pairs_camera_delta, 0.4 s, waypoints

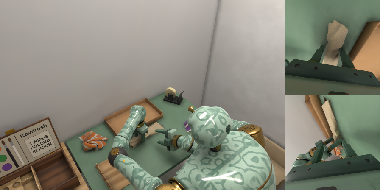R 93 235 1287, -67 -5 74, 16 96 21, 60. L -16 254 1365, 4 77 64, -64 -47 61, 53. Base. Camera 1087, -4 -77 -64

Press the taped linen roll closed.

R: position x=+0 y=+0 z=+0 | L: position x=+0 y=-7 z=-7 rotation rx=+0.1 ry=+0.0 rz=+0.1 grip=+13 | base forward=+0 left=+0 turn_left=+0.0
